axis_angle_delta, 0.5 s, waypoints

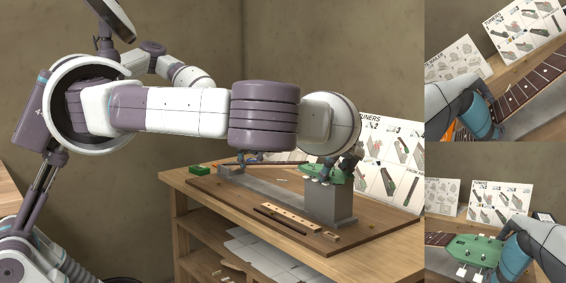R 746 -227 159, -9 49 -87, 98 18 0, 47, tips 22 13 153, 21 105 155, 9 55 78. L 667 190 104, 1 -2 -100, -98 -19 -1, 32, tips 21 -22 153, 22 -93 155, 9 -56 78. Base. Camera -19 -1274 566, 33 92 -23, 94 -35 -4

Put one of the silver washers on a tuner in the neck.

right position: 0.0 0.0 0.0; gripper: 5.7; thumb: -0.1 -0.9 0.0; index: 0.0 0.6 0.0; middle: 0.0 -0.1 1.3
left position: 0.0 0.0 0.0; gripper: 4.3; thumb: 0.0 0.7 0.0; index: -0.1 -0.8 0.0; middle: 0.0 0.1 1.3
base: 0.0 0.0 0.0
